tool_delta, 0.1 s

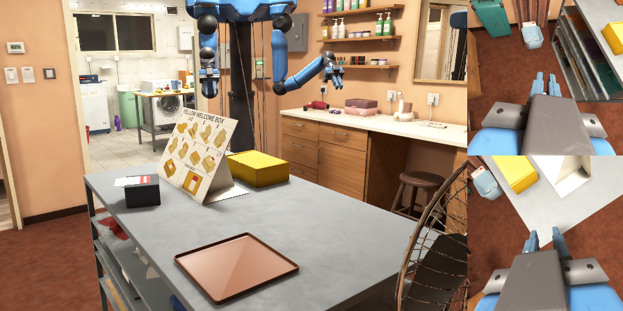R -114 182 1799, 8 82 -57, -99 0 -14, 30. L 549 177 1979, 10 64 -76, -99 0 -14, 12. Base. Camera 1316, -1 26 96, 100 3 0

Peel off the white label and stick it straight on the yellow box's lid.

R501500501500500500500 L500500501500500500500 B485458547
